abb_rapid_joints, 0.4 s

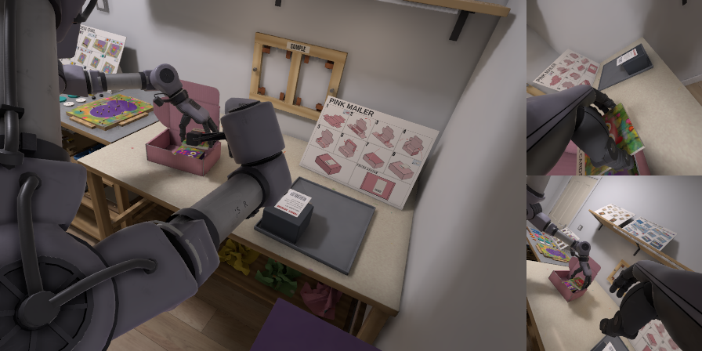R joints -29 56 126 -74 36 113, 312 -173 370, 23 45 -86, 41 76 50, 47, tips 15 15 124, 23 77 125, 5 78 125, -11 40 66, -27 38 59. L joints -9 23 97 -131 60 134, 400 212 149, 1 -2 -100, -76 65 -2, 83, tips 15 0 125, 25 -98 126, 5 -98 125, -15 -98 122, -38 -93 107. Torso joints 727. Base. Camera 21 -661 676, 51 65 -56, 83 -55 12
T_ROB_R: MoveAbsJ [-29.4,56.1,126.1,-74.3,35.5,112.7], vmax, fine, tool0;
T_ROB_R: g_MoveTo 47.1;
T_ROB_R: Set_thumb [14.8,15.5,124.4];
T_ROB_R: Set_index [23.2,77.4,125.3];
T_ROB_R: Set_middle [5.0,77.8,125.0];
T_ROB_R: Set_ring [-11.3,40.3,65.6];
T_ROB_R: Set_little [-27.1,37.6,59.2];
T_ROB_L: MoveAbsJ [-8.5,22.7,97.3,-130.7,59.6,134.3], vmax, fine, tool0;
T_ROB_L: g_MoveTo 82.8;
T_ROB_L: Set_thumb [15.0,0.1,124.6];
T_ROB_L: Set_index [25.1,-97.6,126.2];
T_ROB_L: Set_middle [5.0,-97.9,125.0];
T_ROB_L: Set_ring [-15.4,-97.9,121.6];
T_ROB_L: Set_little [-37.9,-93.5,107.1];
Set_torso [726.8];
Set_base [0.0,0.0,0.0];

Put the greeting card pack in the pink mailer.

T_ROB_R: MoveAbsJ [-29.4,56.2,126.1,-74.3,35.4,112.7], vmax, fine, tool0;
T_ROB_R: Set_thumb [14.9,15.5,124.4];
T_ROB_R: Set_index [22.9,76.8,125.6];
T_ROB_R: Set_middle [5.0,77.0,125.1];
T_ROB_R: Set_ring [-11.5,40.2,65.1];
T_ROB_R: Set_little [-27.3,37.6,59.3];
T_ROB_L: MoveAbsJ [-14.2,34.5,96.8,-115.6,56.0,121.8], vmax, fine, tool0;
T_ROB_L: g_MoveTo 67.8;
T_ROB_L: Set_thumb [17.1,-40.2,120.4];
T_ROB_L: Set_index [24.1,-79.6,127.9];
T_ROB_L: Set_middle [5.0,-86.6,125.2];
T_ROB_L: Set_ring [-15.3,-90.9,122.5];
T_ROB_L: Set_little [-38.2,-94.2,106.9];
Set_base [0.2,-0.2,0.0];
